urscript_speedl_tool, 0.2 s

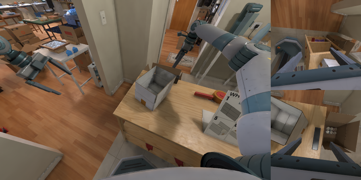R 333 428 692, -20 98 8, 42 1 91, 128. L -416 382 399, 39 90 18, 13 -24 96, 128. Base. Head -8 48. Camera 641, 0 75 67, 100 0 0

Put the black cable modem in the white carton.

speedl(in_tool([-0.053, 0.006, 0.240, 0.00, 0.00, 0.00]), a=5) # right
rq_move(1) # right
speedl(in_tool([0.000, 0.000, 0.000, 0.00, 0.00, 0.00]), a=5) # left
rq_move(0) # left
set_base([0.000, 0.000, 0.00])
set_head([0.00, 0.00])
